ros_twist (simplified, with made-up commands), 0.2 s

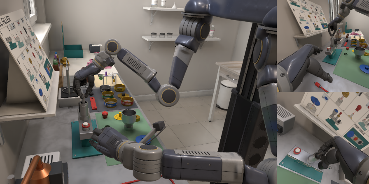R 546 -240 226, 9 3 -100, 100 1 9, 1, tips 14 38 124, 25 54 126, 6 53 124, -10 43 56, -22 42 51. L 471 46 175, -13 -66 -74, -67 61 -43, 96, tips 15 12 123, 21 -106 124, 4 -106 125, -13 -107 122, -28 -104 102. Base. Camera 582 624 619, -28 -87 -40, -96 29 5

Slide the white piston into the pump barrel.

right_twist: {linear: {x: 0.001, y: 0.004, z: -0.010}, angular: {x: 0.00, y: 0.00, z: 0.00}}
right_gripper: {position: 0.000}
right_thumb: {thumb_x: 0.000, thumb_y: 0.000, thumb_z: 0.000}
right_index: {index_x: 0.000, index_y: 0.000, index_z: 0.000}
right_middle: {middle_x: 0.000, middle_y: 0.000, middle_z: 0.000}
right_ring: {ring_x: 0.000, ring_y: 0.000, ring_z: 0.000}
right_little: {little_x: 0.000, little_y: 0.000, little_z: 0.000}
left_twist: {linear: {x: 0.000, y: 0.000, z: 0.000}, angular: {x: 0.00, y: 0.00, z: 0.00}}
left_gripper: {position: 0.096}
left_thumb: {thumb_x: 0.000, thumb_y: 0.000, thumb_z: 0.000}
left_index: {index_x: 0.000, index_y: 0.000, index_z: 0.000}
left_middle: {middle_x: 0.000, middle_y: 0.000, middle_z: 0.000}
left_ring: {ring_x: 0.000, ring_y: 0.000, ring_z: 0.000}
left_little: {little_x: 0.000, little_y: 0.000, little_z: 0.000}
cmd_vel: {linear: {x: 0.000, y: 0.000}, angular: {z: 0.00}}
